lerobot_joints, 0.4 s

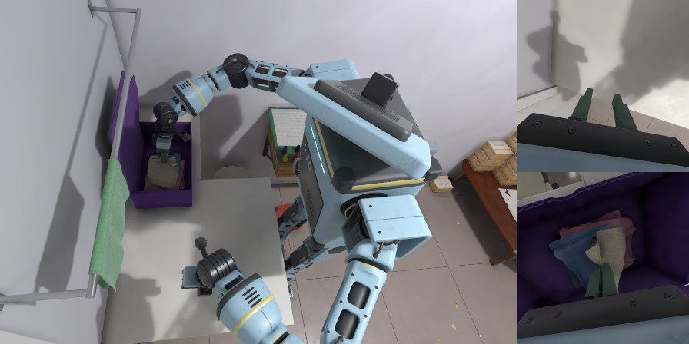R joints 86 38 -99 66 -81 57 -150, 571 -260 101, 12 26 -96, 7 96 27, 2. L joints 93 59 -94 116 -107 71 -31, 447 267 210, 25 -8 -96, -97 0 -26, 36. Torso joints 512. Base. Camera 419 498 1139, -18 -54 -82, -98 12 13
{"right_j1.pos": 85.7, "right_j2.pos": 37.8, "right_j3.pos": -99.2, "right_j4.pos": 66.4, "right_j5.pos": -81.4, "right_j6.pos": 57.2, "right_j7.pos": -150.1, "right_grip.pos": 2, "left_j1.pos": 92.9, "left_j2.pos": 59.4, "left_j3.pos": -94.2, "left_j4.pos": 115.9, "left_j5.pos": -107.1, "left_j6.pos": 71.2, "left_j7.pos": -31.1, "left_grip.pos": 33, "t1.pos": 512.3, "forward.pos": 0.0, "left.pos": 0.0, "turn_left.pos": 0.0}

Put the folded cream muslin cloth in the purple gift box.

{"right_j1.pos": 82.9, "right_j2.pos": 39.4, "right_j3.pos": -96.9, "right_j4.pos": 63.7, "right_j5.pos": -77.8, "right_j6.pos": 56.3, "right_j7.pos": -156.7, "right_grip.pos": 0, "left_j1.pos": 92.9, "left_j2.pos": 59.4, "left_j3.pos": -94.2, "left_j4.pos": 115.9, "left_j5.pos": -107.2, "left_j6.pos": 71.2, "left_j7.pos": -31.1, "left_grip.pos": 33, "t1.pos": 512.3, "forward.pos": 0.1, "left.pos": -0.1, "turn_left.pos": 0.0}
